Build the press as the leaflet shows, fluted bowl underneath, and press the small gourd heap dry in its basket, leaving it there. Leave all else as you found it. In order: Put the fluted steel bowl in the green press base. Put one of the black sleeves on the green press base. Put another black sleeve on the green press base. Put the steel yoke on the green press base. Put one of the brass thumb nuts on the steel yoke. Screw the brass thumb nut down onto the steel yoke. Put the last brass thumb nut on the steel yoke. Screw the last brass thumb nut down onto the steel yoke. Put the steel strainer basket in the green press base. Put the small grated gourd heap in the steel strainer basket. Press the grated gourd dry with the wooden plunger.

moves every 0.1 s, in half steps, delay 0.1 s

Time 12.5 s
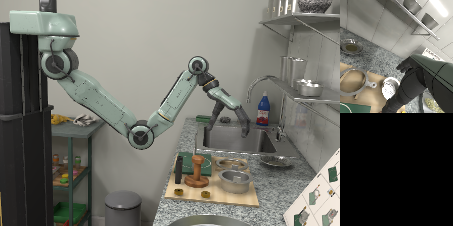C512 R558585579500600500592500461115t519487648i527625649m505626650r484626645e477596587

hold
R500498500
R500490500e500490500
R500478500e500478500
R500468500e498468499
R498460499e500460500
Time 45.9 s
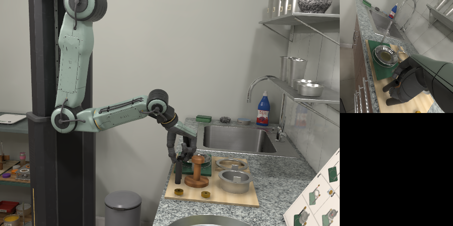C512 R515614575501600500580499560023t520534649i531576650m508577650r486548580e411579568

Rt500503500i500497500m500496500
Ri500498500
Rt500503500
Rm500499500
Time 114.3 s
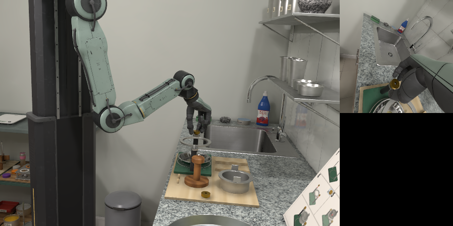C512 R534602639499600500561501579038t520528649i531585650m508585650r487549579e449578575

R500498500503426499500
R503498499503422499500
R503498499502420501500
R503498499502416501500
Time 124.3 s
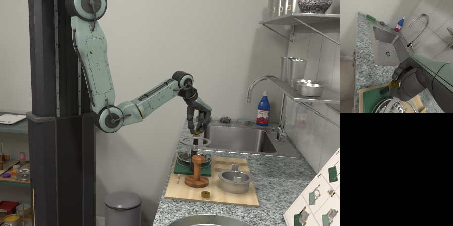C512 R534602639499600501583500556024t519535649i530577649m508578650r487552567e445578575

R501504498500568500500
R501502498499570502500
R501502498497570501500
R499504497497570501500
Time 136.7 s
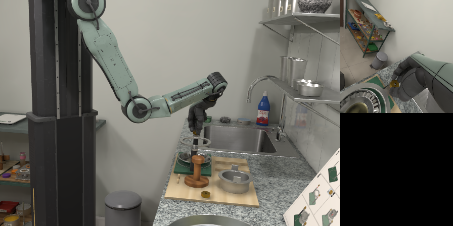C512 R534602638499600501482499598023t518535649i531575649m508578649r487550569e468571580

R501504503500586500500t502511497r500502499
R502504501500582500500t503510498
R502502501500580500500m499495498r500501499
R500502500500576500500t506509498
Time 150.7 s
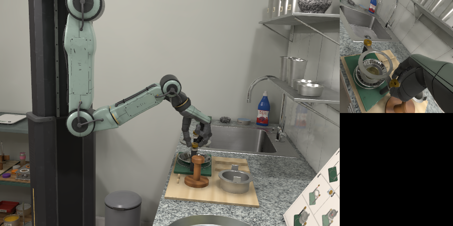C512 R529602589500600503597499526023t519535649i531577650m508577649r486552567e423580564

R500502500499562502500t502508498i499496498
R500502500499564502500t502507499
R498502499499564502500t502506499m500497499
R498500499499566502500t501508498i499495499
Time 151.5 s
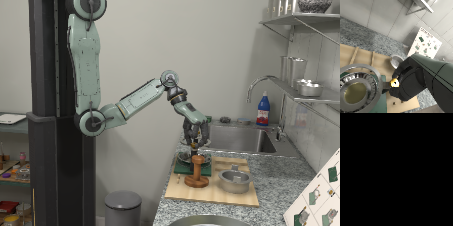C512 R529602589501600502572501430023t520535649i531578650m508577649r486552567e434580568

R500500500499552502500t501514496i499492498
R500500500499524502500t501515496
Ri499492498m500494498
hold
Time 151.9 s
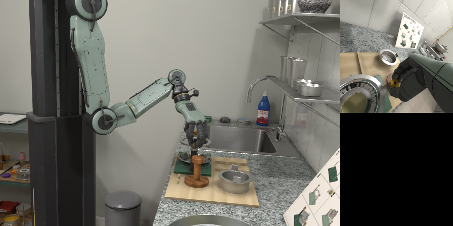C512 R529602589501600502553501415023t519535648i531577650m508577649r486552567e440579572

R498500499502500501500
hold
hold
R498498499t501508498i499496499m500497499
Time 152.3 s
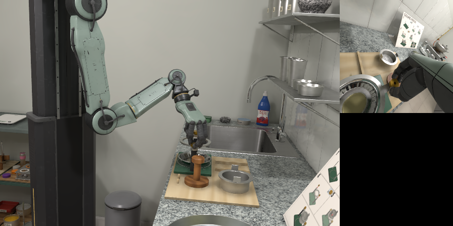C512 R529602589500600502553502415023t519535648i531577650m509577649r486552567e440579572

R498496499500496500500t500501500i500499500m500499500
R500498500500474500500t500499500i500501500m500501500
R500498500500448500500
R498498499501432498500t500499500i500501500m500501500
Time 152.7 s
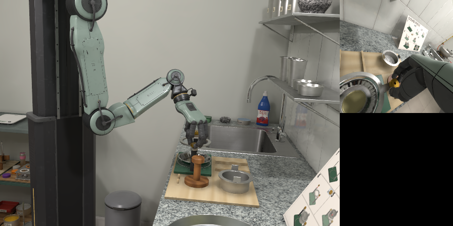C512 R529602589499600502569502428026t520533649i531579650m509578649r486552567e436580569

R499498497502426496500i500501500m500501500
R500498500500426496500t500496500i500504500m500505500
R502500501499430497500t500495500i500506500m500507500r500498505
R502500501501434498500m500505501r501497508
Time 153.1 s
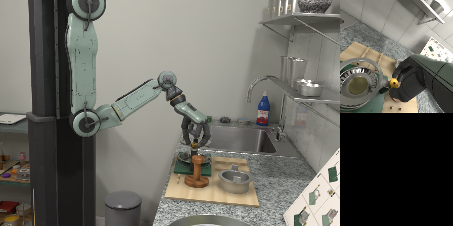C512 R529602589499600501597501475034t520530649i531583650m509583649r486551568e425580564

R500500500502436496500i499502500r501497508
R500500500502438496500r500499506
R501500498501438498500r500500505
R501500498501438498500
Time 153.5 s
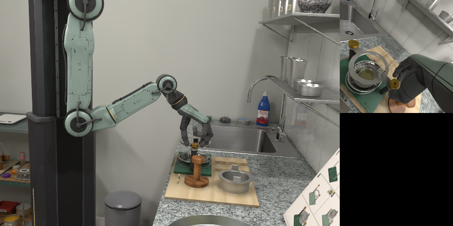C512 R529602589500600502597500523038t520528649i530585650m509585650r487549578e423580564

R502500501501438498500r500500502
R502500501500434500500
R500500500500430500500
R501500498500426500500
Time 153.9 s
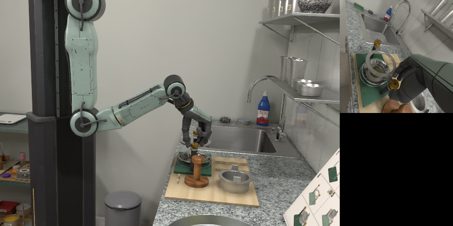C512 R529602589500600502574498568038t520528649i530585650m509585650r487549579e431580565

R501500498500420500500
R502500501500416500500
R502500501500424500500
R500500500500438500500
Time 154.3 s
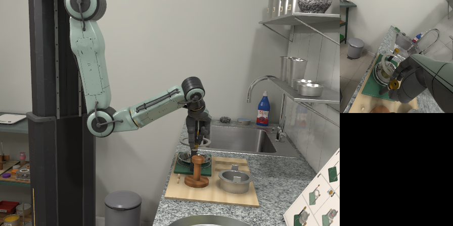C512 R529602589501600502522498597038t520528649i530585650m509585650r487549579e448578563

R500500500500466500500
R500498500499490502500
hold
hold
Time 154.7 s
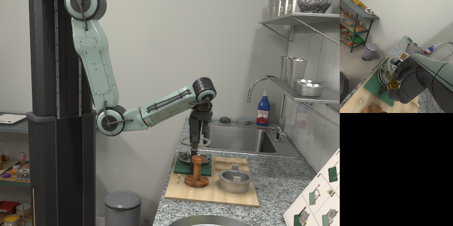C512 R529602589500600502507498600038t520528649i530585650m509585650r487549579e453577563

R500502500t500502500i500498500m500497500
R500504500t500505500i500495500m500494500
hold
R500502500t500505500i500495500m500494500
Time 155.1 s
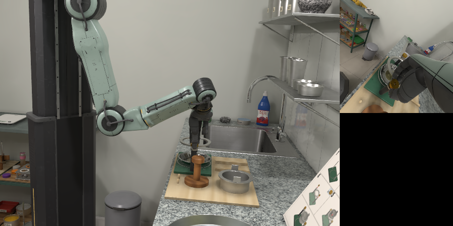C512 R529602589500600502507498600030t520531649i530581650m509580650r487549579e452577563

Rt500501500i500495500
R500502500500504500500t500507498i500497499m499497498r500500499
R500502500500526500500t501518495i499493498m499492496r500500497
R500502500500554500500t502525492i499491497m499489495r500500496
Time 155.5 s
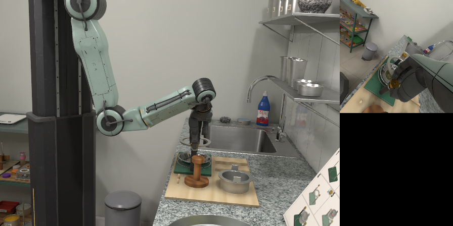C512 R529603589500600502515498599025t519533648i530578649m508577649r487549578e450578563

R497500501502572501500t502523493m500491496
R497500501502582501500t503523493i499490497m500490497r500500497
R499500502499584502500t503522494r500500497
R499500502499578502500t504521494r500500497
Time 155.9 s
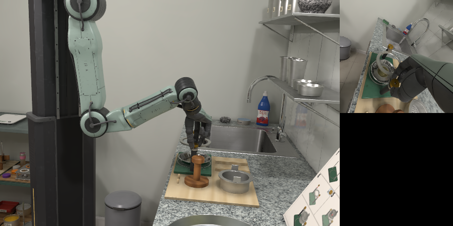C512 R529603589499600502568499573022t518535648i531577649m508577649r487549574e434580565

R499500502500572500500t504520494i498491497r500501497
R500500500500568500500t504518495i498493498m499491497r500501497
R500500500498566499500t504516495m500492497r500501497
R500500500498564499500t504515496i499494498m500493497r500501497
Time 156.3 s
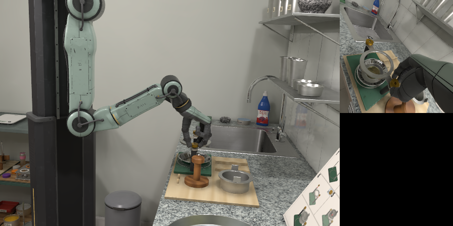C512 R529603589500600502596500529023t519535648i531577649m508576649r487550570e423580564

R500500500500562500500m500494498
R500500500500562500500t502514497r500501498
R499500502499564502500t502515496r500501499
R499500502499564502500
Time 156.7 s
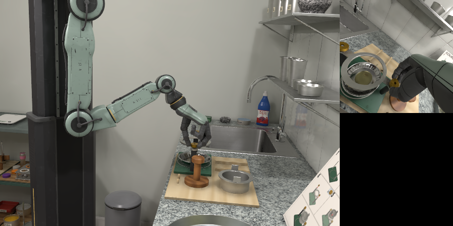C512 R529603589500600502598500481023t520535648i531578649m508577649r487551568e423580563

R500500500501568503500
R500500500501572503500
R500500500499574502500
R500500500499570502500
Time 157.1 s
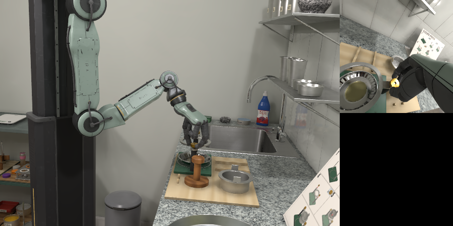C512 R529603589501600502575501433023t520535648i531578649m508576649r487551568e433580568

R500500500501558503500
R500498500501534503500
hold
Rt502512497i499494499m500495498
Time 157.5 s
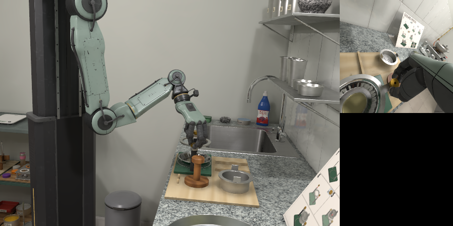C512 R529603589501600502553502415023t520535648i531577649m508577649r487551568e440579572

Rt502510498i499496499m500496499
Rt501507498i499497499m500497499
R498496499t500502500i500499500m500499500
R498494499500494500500t499500500i500500499m500500499
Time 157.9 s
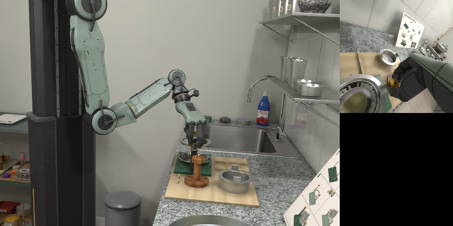C512 R529603589500600502553502415025t520534649i531578649m508577650r487551568e440579572

R500496500500470500500i500501500m500501500
R500496500500446500500t500500499
R498498499501432498500t500499499i500501500m500501500
R499500497502426496500t500497500i500503500m500503500
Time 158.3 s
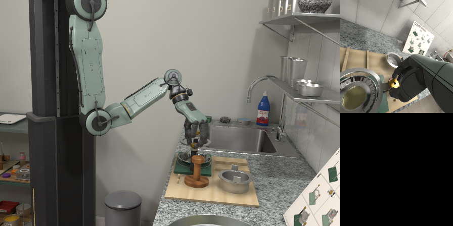C512 R529602589499600502580502439027t520533648i531580650m508579650r487551568e433580567

R500500500502428496500t500495500i500506500m500507500r500499504
R500500500499432497500m500506500r500499506
R500500500499436497500t500497500i500502500m500503500r500499506
R500500500501436498500r500499506
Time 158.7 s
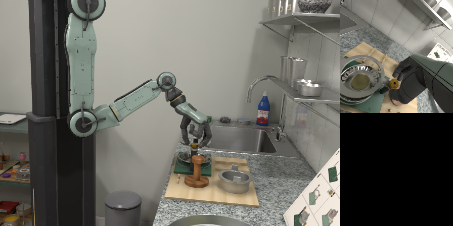C512 R529602589500600501599500488038t519528648i531585650m508585650r487550573e424580564

R500500500501438498500r500499506
R501500498501438498500r500498505
R501500498501438498500r500499503
R500500500501436498500
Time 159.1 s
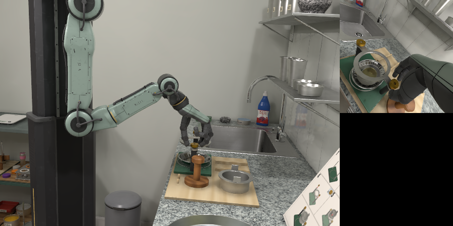C512 R529602589500600502593499536038t519527648i531585649m508585650r487548579e424580565

R502502501501434498500
R500502500500432500500
R501500498500426500500
R503500499500418500500
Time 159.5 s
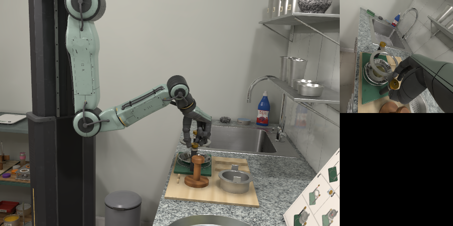C512 R529602589501600502562498578038t519527648i531585649m508585650r487548580e435580565

R502500501500416500500
R500500500500424500500
R500500500499440502500
R500500500499468502500
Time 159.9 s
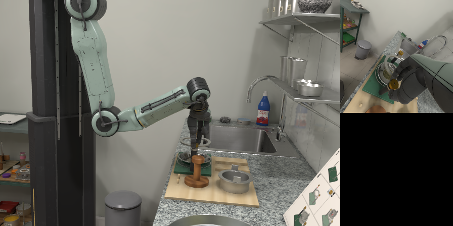C512 R529602589501600502511498599038t519527648i531585649m508585650r487548580e451578563

hold
hold
Ri500501500
R500502500t500503500i500497500m500496500
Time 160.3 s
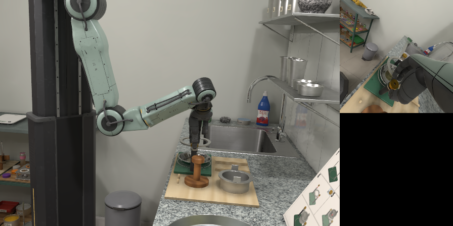C512 R529602589500600502507498600038t519527648i531585649m508585650r487548580e452577563

Rt500504500i500495500m500495500
R500502500m500495500
R499502502t500503500i500496500m500495500
R498502499500504500500t500503500i500496500
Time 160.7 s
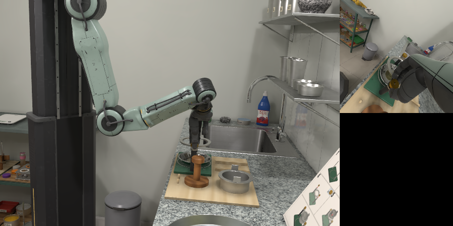C512 R529603589500600502507498600029t519531648i531580649m508579650r487548580e452577563

R498502499500526500500t500499500
R500500500499552502500t501505499i499499500m500498499r500500499
R498500499501572503500t502515496i499495498m500493497r500500497
R498500499500584500500t503525493i498491497m499489495r500500496
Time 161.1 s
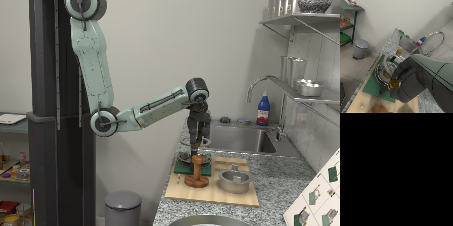C512 R529603589499600502541498591025t519533648i531577649m508577649r487548578e443579564

R497500501500584500500t503525492i498489497m499488495
R497498501500576500500t503525492i498488497m499487495r500500497
R500498500500572500500r500500497
R500498500500568500500t504523493r500500497
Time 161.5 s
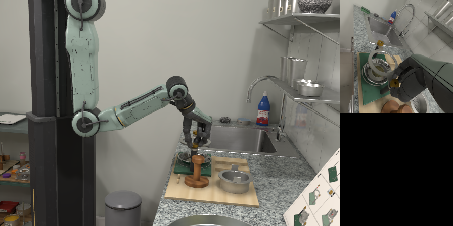C512 R529603589499600502586499552022t518535648i530577649m507576649r487548574e427580565

R500498500498564499500t504521494i499490497m500489496r500501497
R498500499498562499500t504519495i499491498m500490497r500501497
R498498499500562500500t503516496i499493498m500492497r500501497
R500500500501562503500t502514496m500492497r500501497
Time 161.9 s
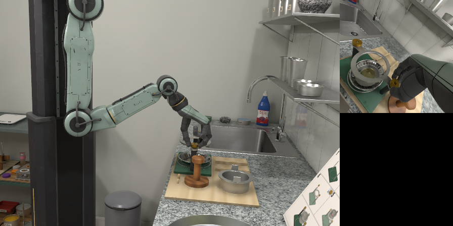C512 R529603589500600502600499506023t519535648i531577650m507576650r487550570e422580564

R500500500499564502500t502512497i499494498m500493497
R498500499499564502500t502511497m500494498r500501498
R500500500499568502500t502510497i499495498r500502499
R500500500499572502500
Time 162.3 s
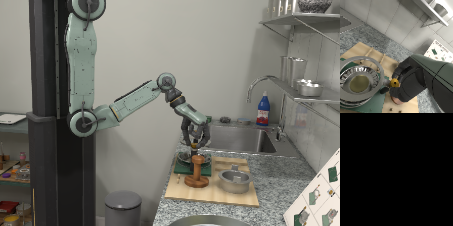C512 R529603589500600502590501457023t520534648i531577649m508576649r487551568e427580565

R499500502501574503500t501512497
R499498502501570503500t501515496i499493498m500493497
R500498500499558502500t501518496i498491498m500491497
R500498500499534502500t502518495
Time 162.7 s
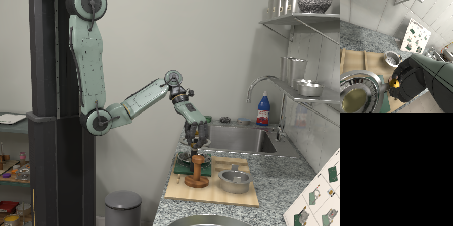C512 R529603589501600502557501418023t519534648i531577649m508576649r487552568e438580571

hold
Rt503517496
Rt502515496i499492498m500492497
R498498499t501510498i499495499m500495498
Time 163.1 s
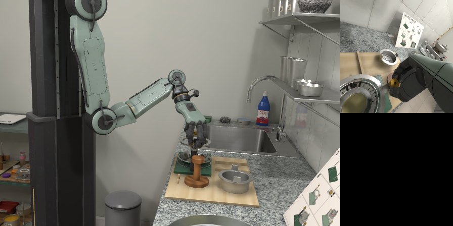C512 R529603589501600502553501415023t519534648i531577650m508576650r487552568e440579572

R498496499t500503499i500499499m500499499
R498494499500494500500t499500500i500501500m500501500
R498494499500470500500
R498496499500446500500t500499500m500501500
